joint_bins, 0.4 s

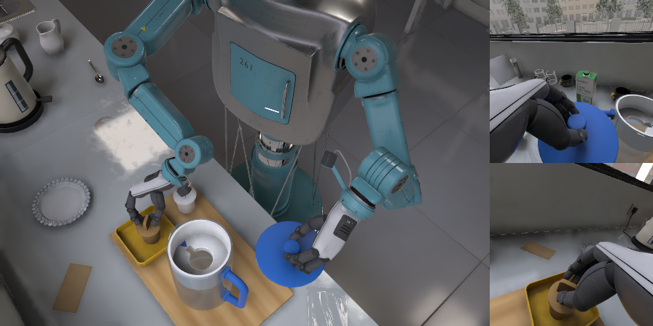R joints 89 3 -105 82 -136 94 -22, 572 -20 908, 41 19 -89, 45 -89 1, 23, tips 15 28 125, 21 66 126, 4 65 125. L joints 34 38 13 121 51 -99 53, 501 332 1082, 23 -54 -81, -91 -42 3, 23, tips 16 -26 124, 22 -65 125, 4 -62 125. Torso joints 306. Camera 862 456 1860, -48 -33 -81, -59 81 3

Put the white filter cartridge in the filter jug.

142 137 138 155 139 142 129 59 128 128 128 128 128 128 128 128 128 128 128 128 128 128 128 128 22 128 128 128 128 128 128 128 128 128 128
